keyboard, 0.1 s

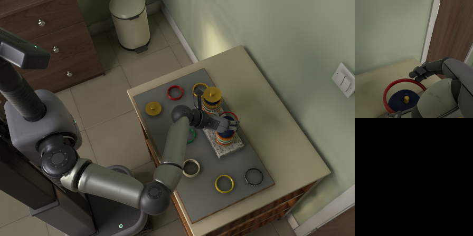R 128 1116 585, 42 75 51, 82 -7 -57, 63, tips 13 1 105, 20 76 106, 6 78 105, -8 35 50. Base. Camera 2117, -4 88 47, 100 5 0

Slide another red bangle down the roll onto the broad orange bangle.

> f8 x15
